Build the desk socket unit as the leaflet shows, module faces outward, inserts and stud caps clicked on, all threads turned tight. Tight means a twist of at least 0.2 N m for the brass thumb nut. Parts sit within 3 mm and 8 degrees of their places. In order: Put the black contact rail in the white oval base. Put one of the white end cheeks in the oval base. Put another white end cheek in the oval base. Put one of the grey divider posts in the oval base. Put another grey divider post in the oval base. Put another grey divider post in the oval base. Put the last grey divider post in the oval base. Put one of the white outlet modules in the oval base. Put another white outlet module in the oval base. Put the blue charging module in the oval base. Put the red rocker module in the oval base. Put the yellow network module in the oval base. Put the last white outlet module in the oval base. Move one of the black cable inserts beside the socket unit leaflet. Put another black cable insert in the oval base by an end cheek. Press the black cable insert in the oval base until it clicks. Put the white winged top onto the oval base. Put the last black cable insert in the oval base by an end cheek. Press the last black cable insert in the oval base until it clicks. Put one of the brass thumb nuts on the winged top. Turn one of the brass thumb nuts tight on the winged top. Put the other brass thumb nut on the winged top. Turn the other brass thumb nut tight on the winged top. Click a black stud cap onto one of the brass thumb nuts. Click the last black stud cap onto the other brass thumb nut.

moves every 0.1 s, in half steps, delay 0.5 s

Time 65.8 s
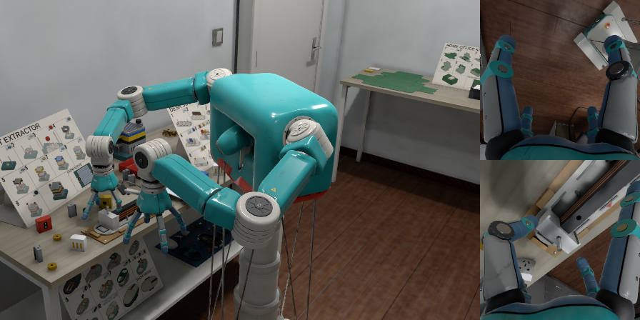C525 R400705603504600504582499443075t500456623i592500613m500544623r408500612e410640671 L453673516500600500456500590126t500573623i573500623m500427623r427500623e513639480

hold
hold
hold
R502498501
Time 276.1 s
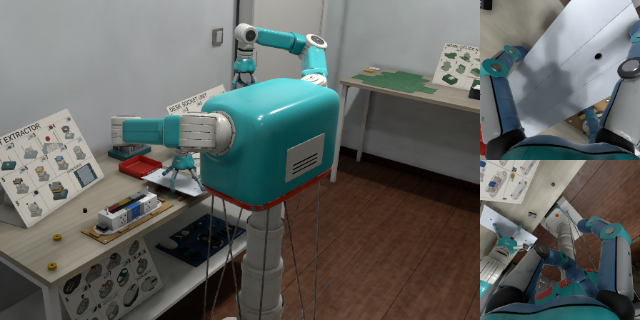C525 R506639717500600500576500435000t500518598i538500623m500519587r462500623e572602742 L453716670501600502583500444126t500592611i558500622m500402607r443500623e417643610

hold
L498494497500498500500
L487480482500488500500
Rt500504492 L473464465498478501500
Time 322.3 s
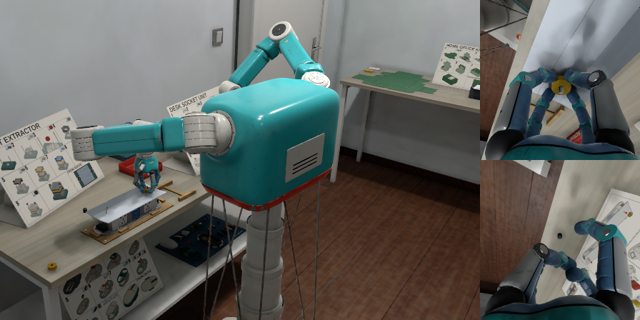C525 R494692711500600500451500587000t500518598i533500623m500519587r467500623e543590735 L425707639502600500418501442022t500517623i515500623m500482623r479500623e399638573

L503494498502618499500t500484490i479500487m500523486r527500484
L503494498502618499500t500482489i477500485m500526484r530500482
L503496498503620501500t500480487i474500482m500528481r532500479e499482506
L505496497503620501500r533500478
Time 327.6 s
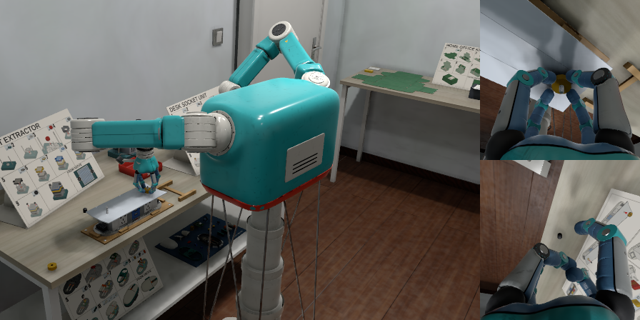C525 R494692711500600500451500587000t500518598i533500623m500519587r467500623e543590735 L425707639501600500422501563027t500520621i516500621m500479622r478500623e398633575

L501496502497390499500
L500498500499430498500
L500498500500474500500
hold
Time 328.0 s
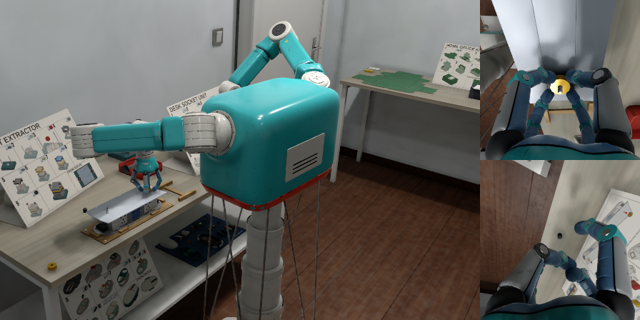C525 R494692711500600500451500587000t500518598i533500623m500519587r467500623e543590735 L425708639502600500402502479027t500519621i516500621m500479622r478500623e399637574

hold
L502498499500502500500t500500502i503500502m500502501r503500501
L502498499500504500500t500499502i504500502m500503501r504500500
L500498500500512500500t500498502r505500501
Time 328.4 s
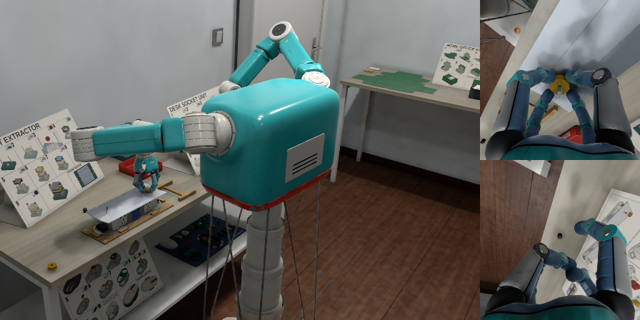C525 R494692711500600500451500587000t500518598i533500623m500520587r467500623e543590735 L425707639502600500434501425027t500519621i517500621m500479622r478500623e399639573

L502498499500526500500i501500501m500503500r503500500
L502498499501562502500t500494497i489500496m500511495r510500495
L502498499503598501500t500488492i479500489m500521488r520500488
L501496497502614499500t500491494i484500492m500517491r516500491e497478507
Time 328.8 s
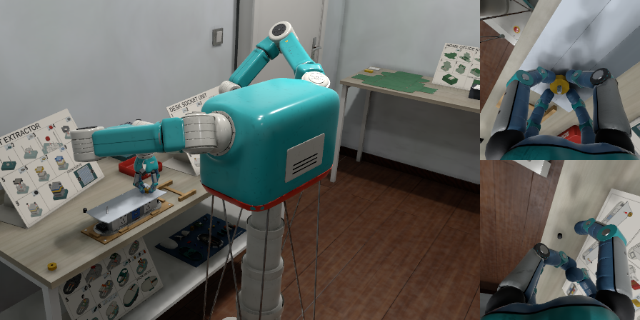C525 R494692711500600500451500587000t500518598i533500623m500519587r467500623e543590735 L425707639502600500434501425027t500519622i518500622m500479623r479500623e399639573

L501496497502618499500t500491495i484500492m500517491r516500491
L501496497503620501500t500487493i479500488m500522487r522500487
L501494497503618501500t500486492i477500486m500524485r524500485
L501494497503618501500t500484491i476500485m500526484r526500483
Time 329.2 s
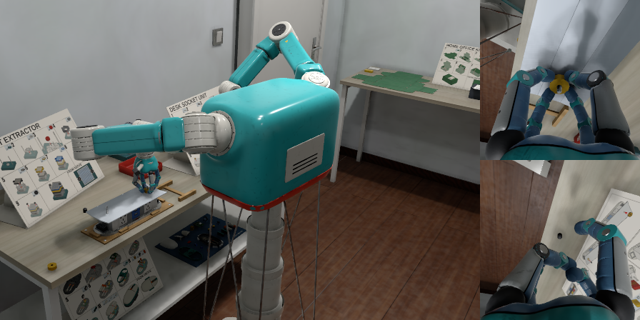C525 R494692711500600500451500587000t500518598i533500623m500519587r467500623e543590735 L425708639501600500412501452022t500517623i517500622m500482623r483500623e399638574

L501494497503618501500t500482489i473500482m500528481r529500480
L501494497503618501500t500480487i470500478m500531478r531500477
L501494497503620501500t500479486i469500477m500532476r532500475e499480506
L501494497503620501500m500531477r532500476
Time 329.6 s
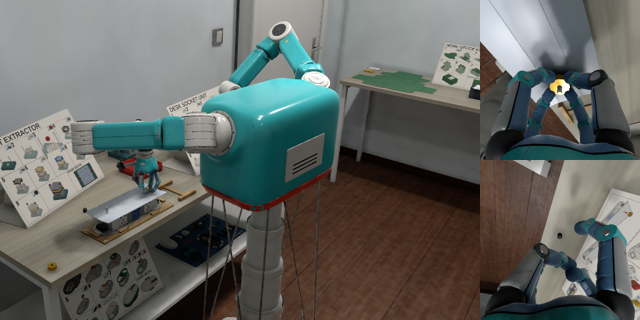C525 R494692711500600500451500587000t500518598i533500623m500519587r467500623e543590735 L425708640502600500407502537020t500516621i516500622m500483622r483500622e398635575

L500494496503618501500
L500494496503618501500
L500494496503618501500
L500494496503618501500i469500476m499532476r533500475
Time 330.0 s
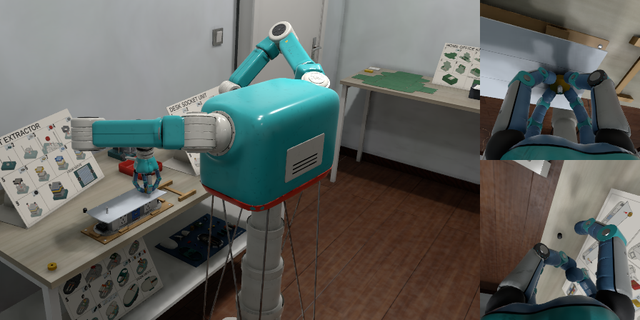C525 R494692711500600500451500587000t500518598i533500623m500519587r467500623e543590735 L425708640502600500469501595019t500516621i516500621m500483622r484500622e398633576

L500494496503618501500
L500494496501620502500e501482509
L498494497501620502500
L498496497502618499500
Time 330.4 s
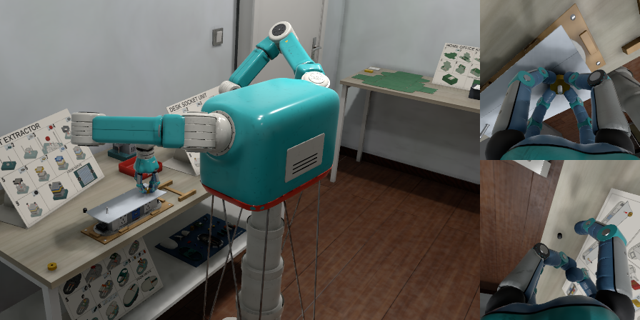C525 R494692711500600500452500587000t500518598i533500623m500519587r467500623e543590735 L425708640502600500554499584019t500516621i516500621m500484622r484500622e398629577

L498494497502618499500
L498494497503618501500
L501494497503618501500
L501494497503618501500e500484504
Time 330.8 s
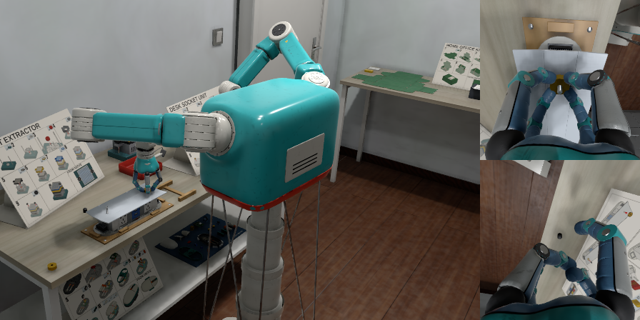C525 R494692711500600500451500587000t500518598i533500623m500519587r467500623e543590735 L425708640501600500599499511019t500516621i516500621m500484622r484500622e398627578

L499494498503618501500
L499494498501620502500
L499494498501612502500
L501494497500570500500i468501475m499532476r532501475
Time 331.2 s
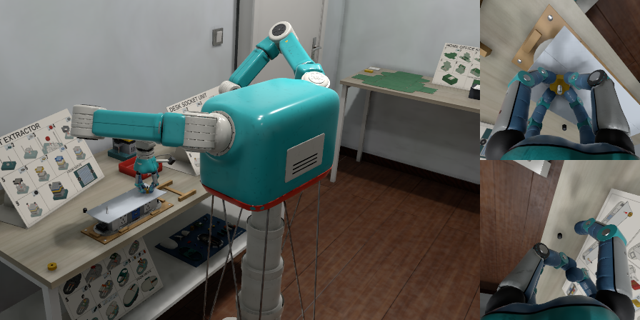C525 R494692711500600500451500587000t500518598i533500623m500520587r467500623e543590735 L425708639502600500572499430019t500516621i516500621m500483622r484500622e398625579

L501494497
Li468501475m499532476r532501475
Li468501475m499533476r533501475
Lt500484491i474501483m499526483r526501483
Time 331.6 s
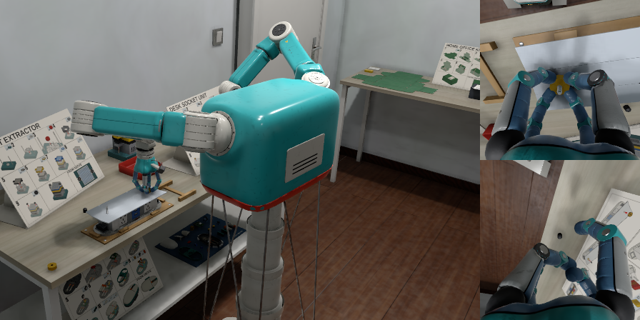C525 R494692711500600500451500587000t500518598i533500623m500519587r467500623e543590735 L425708639501600500492500400019t500515621i516500621m500483622r484500622e399623580

Lt500494497i490500495m500510495r510500495
L501494497500496500500t500501500i501500500m500499500r499500500
L501494497500488500500t500502500i502500500m500498500r498500500
L501496497500474500500t500503500i502500500m500498500r497500500
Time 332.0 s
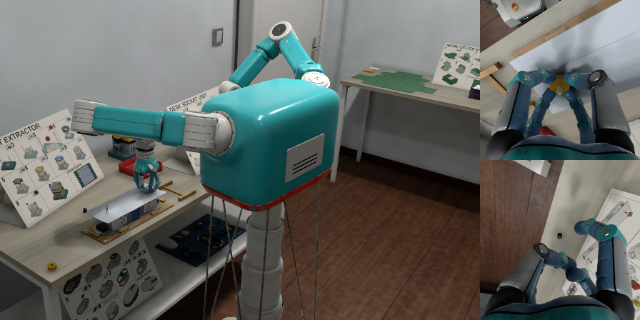C525 R494692711500600500451500587000t500518598i533500623m500519587r467500623e543590735 L425708639501600500471500404019t500515621i516500621m500483622r484500622e399623580

L502496499500440500500i502500500
L502496499498408501500
L502498499497392499500m500499500r498500500e500504500
L502498499499388498500t500502500i502500500m500498500r497500500
L502498499498388501500
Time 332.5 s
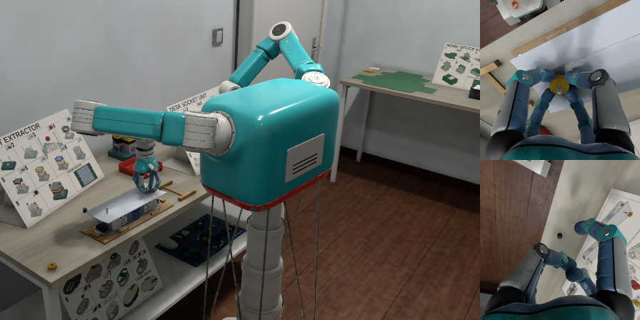C525 R494692711500600500451500587000t500518598i533500623m500519587r467500623e543590735 L425708639501600500478500403025t500518622i519500622m500480623r482500622e399622580

L501498497498388501500t500503501i502500500m500498500
L502498499498388501500i502500501r498500501
L502496499498386501500t500502502i502500501
L502496499497386499500t500502501m500499501e500508496
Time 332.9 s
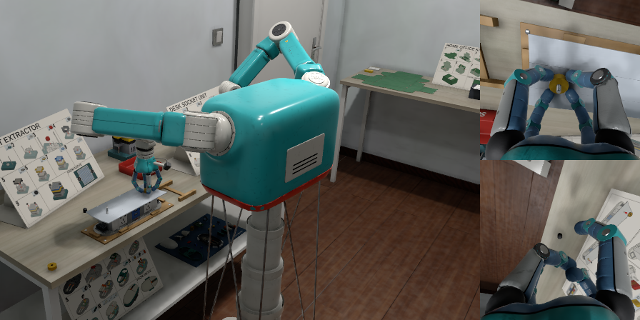C525 R494692711500600500451500587000t500518598i533500623m500519587r467500623e543590735 L425708639502600500544499410027t500519622i520500622m500479622r480500622e398623579

L502498499499388498500
L502498499498388501500i501500500
L501498497498388501500e500504500
L502496499498388501500
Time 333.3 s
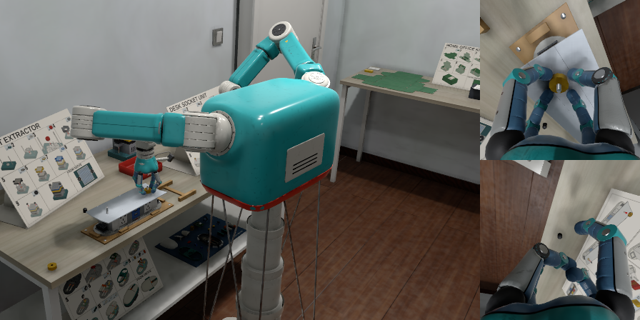C525 R494692711500600500451500587000t500518598i533500623m500520587r467500623e543590735 L425708639501600500596499473032t500522622i523500623m500477622r477500623e398626578

L502496499498388501500
L502498499498388501500
L502498499500388500500
L502498499499388498500
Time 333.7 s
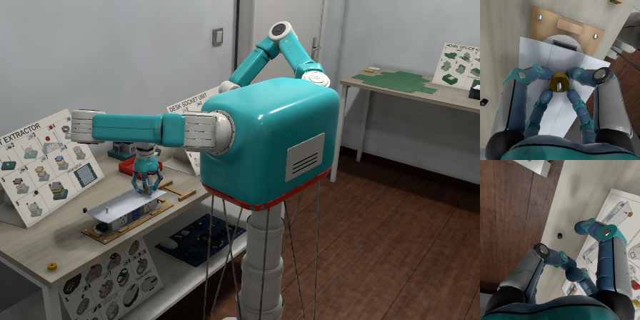C525 R494692711500600500452500587000t500518598i533500623m500519587r467500623e543590735 L425708639501600500584499554035t500524623i524500623m500476623r476500623e398628577

L502498499497386499500
L500498500497386499500e501508497
L500496500498388501500
L502496499498388501500
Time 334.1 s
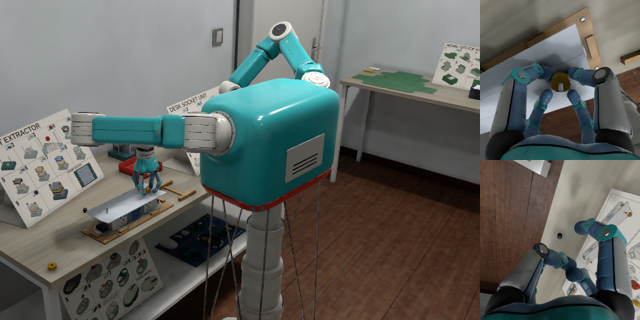C525 R494692711500600500451500587000t500518598i533500623m500519587r467500623e543590735 L425708639501600500517500599035t500524623i524500623m500476623r476500623e398630577

L503498498497388499500
L502498499497388499500
L502498499498388501500
L502498499498388501500e502510499
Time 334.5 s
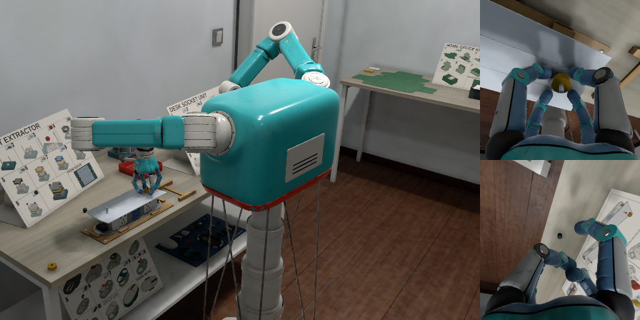C525 R494692711500600500451500587000t500518598i533500623m500519587r467500623e543590735 L425708639502600500437501578035t500524623i524500623m500476623r476500623e398632575

L502498499497394499500
L502496499499434498500
L502496499500476500500
hold
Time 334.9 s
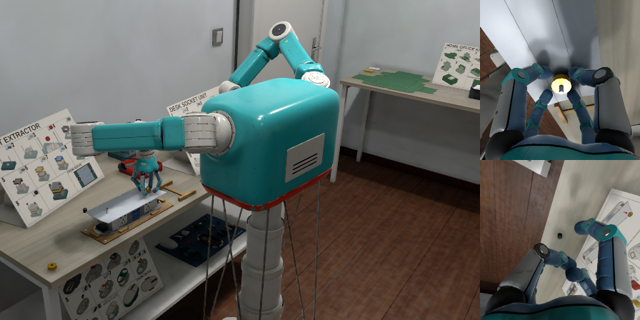C525 R494692711500600500452500587000t500518598i533500623m500519587r467500623e543590735 L425708639502600500400502506035t500524623i524500623m500476623r476500623e399636574

L502498499
hold
hold
Lt500491500i492500500m500506500r505500500
